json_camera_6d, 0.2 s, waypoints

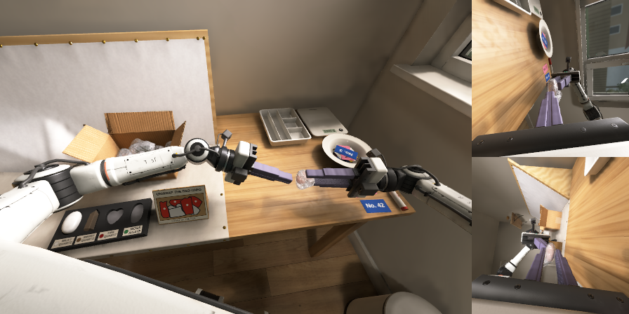R 211 59 503, -99 0 14, 10 67 73, 26. L 144 60 496, 94 28 17, 31 -62 -72, 0. Base. Head 15 48. Camera 530, 0 -67 -74
{"right": {"position": [0.211, 0.059, 0.503], "rotation": [0.099, -0.739, 0.667, 0.102, 0.674, 0.732], "gripper": 0.026}, "left": {"position": [0.144, 0.060, 0.496], "rotation": [0.098, -0.732, 0.674, 0.314, -0.619, -0.719], "gripper": 0.000}, "base": [0.000, 0.000, 0.000], "head": [0.261, 0.837]}

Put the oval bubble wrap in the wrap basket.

{"right": {"position": [0.210, 0.059, 0.503], "rotation": [0.100, -0.739, 0.667, 0.102, 0.674, 0.732], "gripper": 0.000}, "left": {"position": [0.141, 0.072, 0.481], "rotation": [0.098, -0.739, 0.667, 0.306, -0.615, -0.727], "gripper": 0.030}, "base": [0.000, 0.000, 0.000], "head": [0.261, 0.837]}
